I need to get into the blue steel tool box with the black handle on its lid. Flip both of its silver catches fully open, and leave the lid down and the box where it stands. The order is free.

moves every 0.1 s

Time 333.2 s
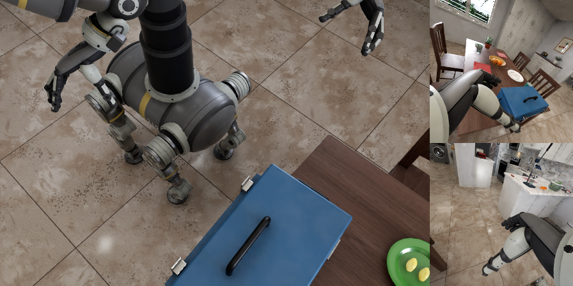C559 R440634348503591459400500492081t513490603i518589604m503590605r489590602l476588586e397557359 L559626385435545439429491570080t513510603i518411604m503411605r489410602l476412586e565639500

hold
R500503499 L500504500
R501512498501500501500e506507496 L501512499e507504503
R503524497502500503500e512516492 L501521499501500501500e513510504
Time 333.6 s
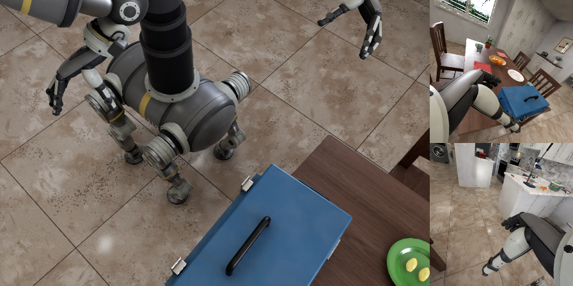C559 R440638348502592460400499492081t513490603i518589604m503590605r489590602l476588586e398558358 L559630385435545439429491569080t513510603i518411604m503411605r489410602l476412586e566639501

R506535496504500504500e517525487 L502528499e513517503
R506538495505500504500e519528484 L502527498e511520502
R504536496504500505500e518528484 L499524500500500500500e510521501
R503533497504500505500e517527485 L499520501e510521500
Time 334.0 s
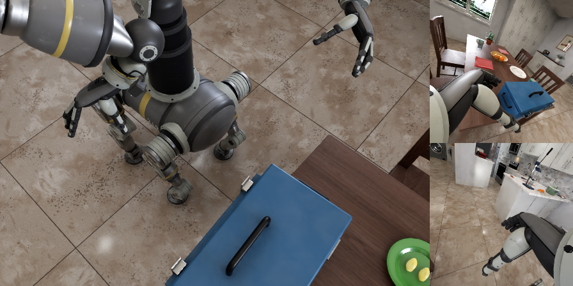C559 R442654346495594466401492492081t513490603i518589604m503590605r489590602l476588586e406570351 L559642385434545439429490569080t513510603i518411604m503411605r489410602l476412586e571648502

R504532497504500504500e515526486 L500519500e510521500
R503528497504500504500e512524488 L500514500e511519499
R501518499e505519492 L499505501499500499500e512516498
Re500509498 L499498502e508506499
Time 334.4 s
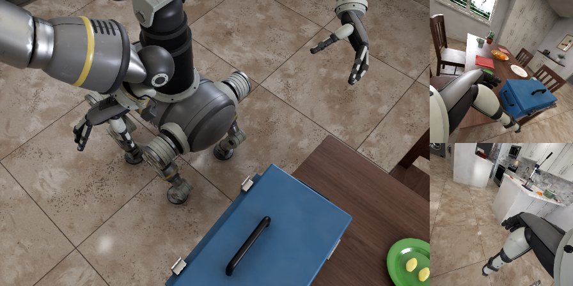C559 R443665345491595470401488491081t513490603i518589604m503590605r489590602l476588586e411580346 L559647385435545439428491569080t513510603i518411604m503411605r489410602l476412586e576656501

R500500501500500500500 L499497501
hold
L499502500
hold
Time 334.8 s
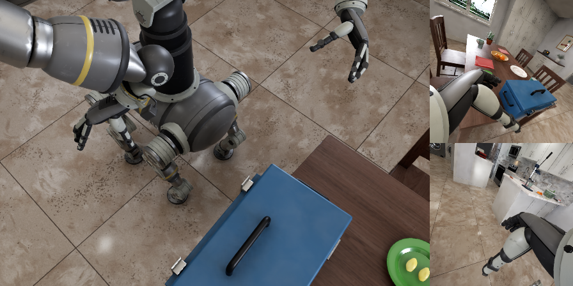C559 R443664345491595470401488491081t513490603i518589604m503590605r489590602l476588586e411581346 L559646385435545439428491569080t513510603i518411604m503411605r489410602l476412586e577656501

Lt502499500i500499500
Lt523485502i501495498m500495499r500499500
Lt545460494i502481490m500484497r499491497l498498498
Lt548436477i504473482m500474491r498479490l496494496
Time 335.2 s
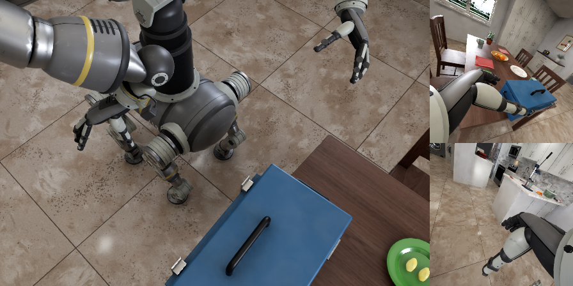C559 R443664345491595470401488491081t513490603i518589604m503590605r489590602l476588586e411581346 L559646385435545439428491569076t545489603i519400599m503400604r489405601l476412586e577656501

Lt523423462i504476482m500469483r497476485l492488490
Lt493436463m500477484r497482488l492487488
Li501495495m500487490r498491492l494491491
Lt488487493i499500500r499496496l497496495
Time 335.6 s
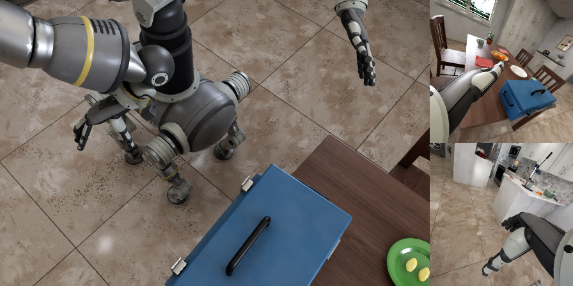C559 R443664345491595470401488491081t513490603i518589604m503590605r489590602l476588586e411581346 L559646385435545439428491569027t552416564i522382584m503373587r486383587l468400576e577656501

Lt495501502i495515513m500511509r500503502
Lt495514509i492542523m500551518r501529514l500512508
Lt487525510i493564520m501583496r504568506l506544510
Lt478535504i496559509m502576468r505578473l512564489
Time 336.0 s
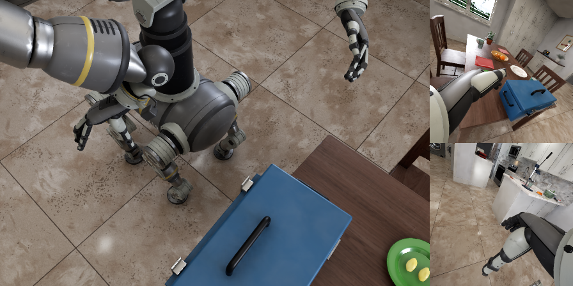C559 R443664345491595470401488491081t513490603i518589604m503590605r489590602l476588586e411581346 L559646385435545439428491569000t541432574i514430608m504439599r488430600l471428590e577656501

Lt475534495i500541499m502543461r504554456l512554466
Lt481525494i501520496m501512476l510524463
Lt489514497i501507498
Li501504499m500500495r501500496
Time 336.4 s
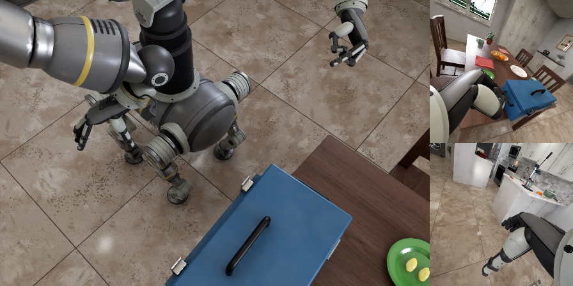C559 R443664345491595470401488491081t513490603i518589604m503590605r489590602l476588586e411581346 L559646385435545439428491569000t520461569i514459605m505463566r491466557l481467552e577656501

Rt502501500i500501500 Lt497502499i500502499l500500498
Rt523515502i501505498m500505499r500502500
Rt545540494i502519490m500516497r499509496l499503498 Li500501500l500500499
Rt548564478i504527482m500526491r498521490l496506496 Li500501500
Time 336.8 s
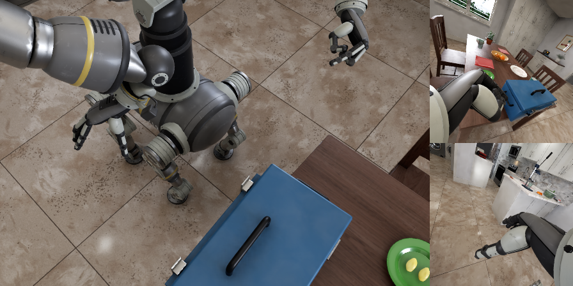C559 R443664345491595470401488491076t545511603i519600599m503600604r489595600l476589585e411581346 L559646385435545439429491569000t517462568i514460604m505463562r492466556l481467550e577656501

Rt523577462i504524482m500531483r497523487l492512490
Rt493564463m500523484r497522484l491513488 Li500499500
Ri501505495m500512490r498513488l494508492 Li500499500
Rt489513492i499500500l497506494
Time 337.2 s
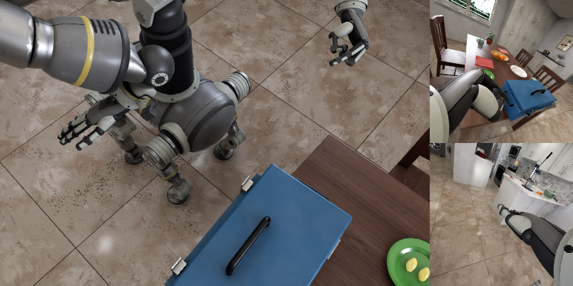C559 R443664345491595470401488491027t552583564i522618584m503627588r486620584l468601575e411581346 L559646385435545439428491569000t517463568i515460604m505463562r492466556l481467550e577656501

Rt495500502i495485513m500490508r499498501l499502498 Li500501500
Rt495487509i492458523m500450518r501467518l501488508
Rt487475510i493436520m501418497r504428508l507454514 Li500501500
Rt478465504i496441509m502424469r506421478l513434492 Li500499500
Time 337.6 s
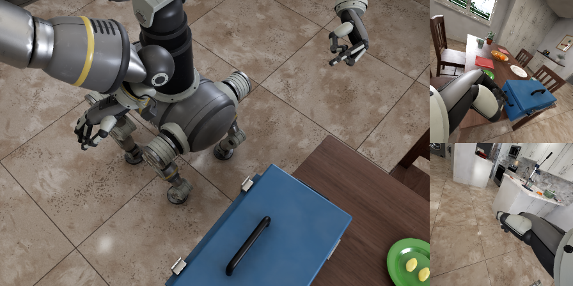C559 R443664345491595470401488491000t542569574i514570608m504562600r488570600l471574588e411581346 L559646385435545439428491569000t517463568i515461604m505463562r492466556l481467550e577656501

Rt475465496i500459499m502457461r505445457l512445469
Rr503480463l510474464
Rt490487496l505496482
Rt494494499i501496499m500499495l501499494 Li500499500
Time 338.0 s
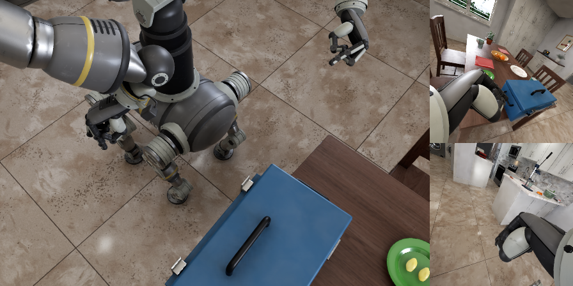C559 R443664345491595470401488491000t521539569i514543605m505537566r492534557l481532553e411581346 L559646385435545439428491569000t517463568i515461604m505463562r492466556l481467550e577656501

R502500496501503499500t497498498i500497499r500500498l500500497 L500501500500500503500
R506501487502510497500t498499499m500500497l500500497e505493500 L499502499501499512500i500499500
R510502477503517495500t499499499e509491500 L499503497503497522500i500499500
R514502470504522494500 L498504496505497531500
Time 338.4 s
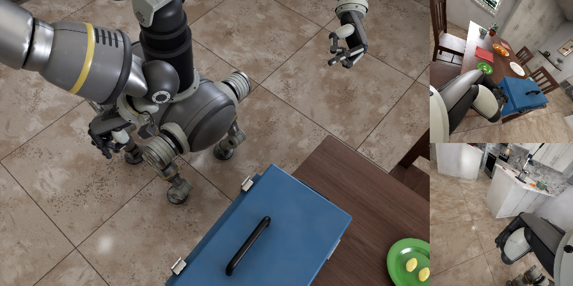C559 R446665339491597476401493510000t518537568i514541605m505537562r492534555l481532550e413578346 L558646384427530438431472567000t517463568i515462604m505463562r492466556l481467550e576657501

R517503466506526492500 L498506496507497536500i500499500
R517501466507528491500 L497502496508498537500i499498501
R514500470508528490500 L496502497508499537500
R514499473508526489500 L497503496509500537500i500499501
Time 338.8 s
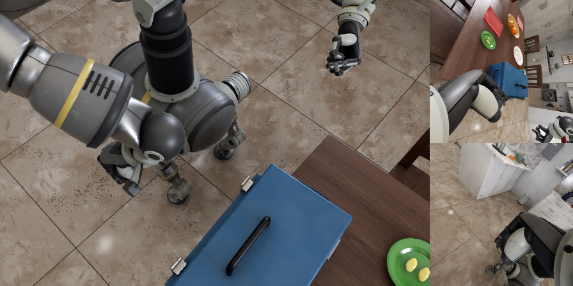C559 R453665325497599490413503550000t518537568i514541605m505537562r492534555l481532550e415582344 L557646383422494437458431559000t517463568i515461604m505463562r492466556l481467550e573662498

R512499477508525488500 L497504495510501537500i500499500
R509497482508525486500 L496502495510501536500i500499500
R507497487508524484500 L495502496510502536500
R505497492506523482500 L494502496510503536500
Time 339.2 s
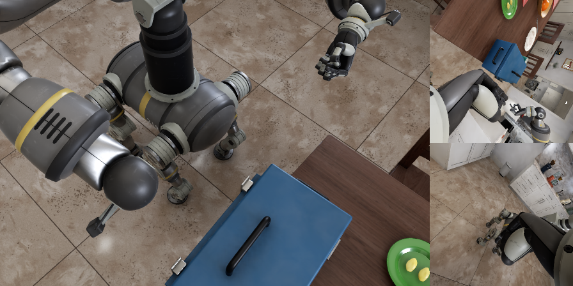C559 R458664318518598500439511579000t518537568i514541605m505537562r492534555l481532550e412587344 L555646380434462436505412547000t517463568i515460604m505463562r492466556l481467550e569666494

R504497496505522481500 L494502495511503536500
R502497499504522481500 L494501495511503536500
R501498501503523481500 L494501496511503536500
R501500502503523482500e462560523 L493500496512503536500
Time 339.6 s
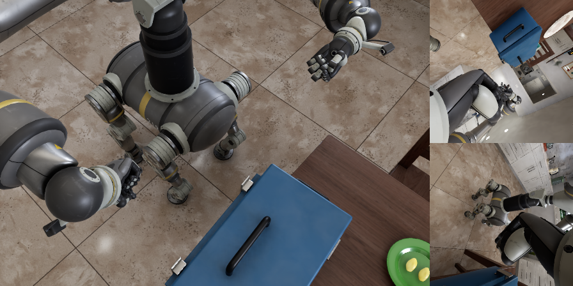C559 R460663317545589494475519595000t518537568i514541605m505537562r492534555l481532550e397601350 L554646378458443430555422531000t517463568i515460604m505463562r492466556l481467550e564671491

R502501502503523482500e470566525 L493500495513503535500
R502501502503524483500 L492500495513502535500
R500502501503525484500 L492501494515501535500
R502502500504525484500 L491499494516501535500
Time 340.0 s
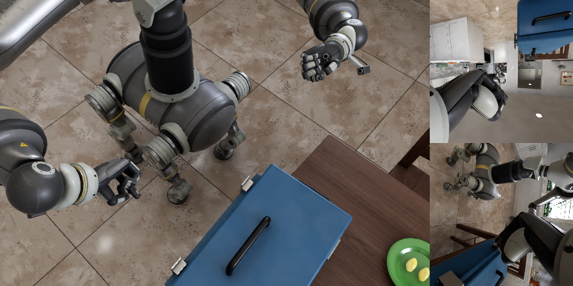C559 R461663317561576477516516597000t518537568i514541605m505537562r492534555l481532550e386629362 L551646375487445418589457515000t517463568i515460604m505463562r492466556l481467550e559675490

R502503499505525485500 L490499494516500534500
R503504498506525485500 L490500493518499533500
R504504497507525485500 L490500492520498532500
R504504496508525486500 L489500492521496531500
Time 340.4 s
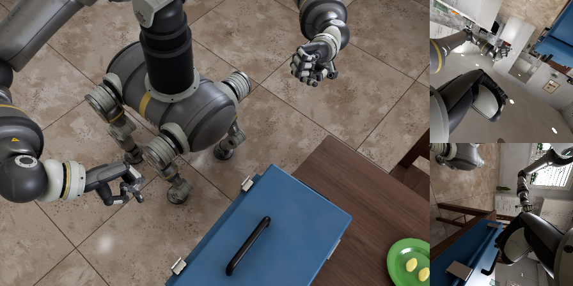C559 R463664316565565460554498584000t518537568i514541605m505537562r492534555l481532550e383645375 L547647371512470405599503512000t517463568i515460604m505463562r492466556l481467550e559675492

R504505496509523487500 L488500491521495529500
R503504495509520488500 L488501491520495525500
R503504495508518489500 L489501491519496522500
R504504495507517490500 L489501491517495520500
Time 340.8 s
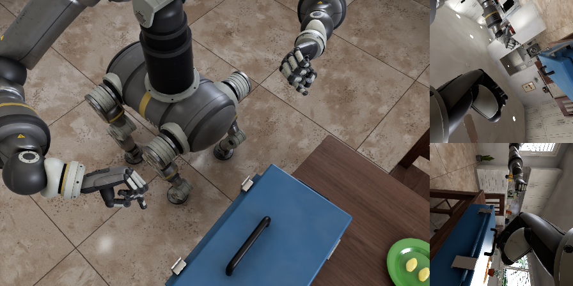C559 R464666313562560449575477563000t518537568i514541605m505537562r492534555l481532550e383654384 L542648367524506403591533524000t517463568i515460604m505463562r492466556l481467550e574661491

R504504495508516490500 L489503490517493519500e538442475
R503504495509516490500 L489505489519492518500e527448471
R504504493510517489500 L486507486521490520500
R505505492511520486500 L481509483523486522500
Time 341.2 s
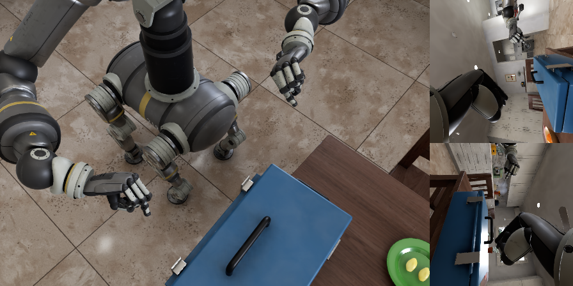C559 R466667310557558442582456537000t518537568i514541605m505537562r492534555l481532550e385660391 L537652362530541414573548548000t517463568i515460604m505463562r492466556l481467550e586640478

R505506490512521485500 L476514479522481523500
R505506489513521484500 L473517477518476522500
R506506489514521484500 L470520476511473522500e463530447
R506506489514521483500 L469521476503470521500e450544453
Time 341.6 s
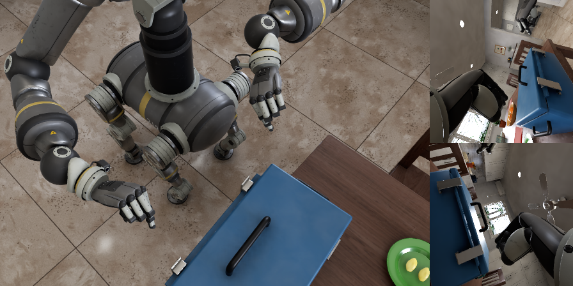C559 R468670305551558436574433499000t518537568i514541605m505537562r492534555l481532550e389667397 L525661353537570439531552579000t517463568i515460604m505463562r492466556l481467550e577642455

R505506489513520484500 L470521478495470519500e442550464
R505506489512518485500 L473520481487474516500e442547477
R506504489511516485500 L477520483482477513500e444540486
R506504489511516484500e478460466 L479520485478480512500e446533491
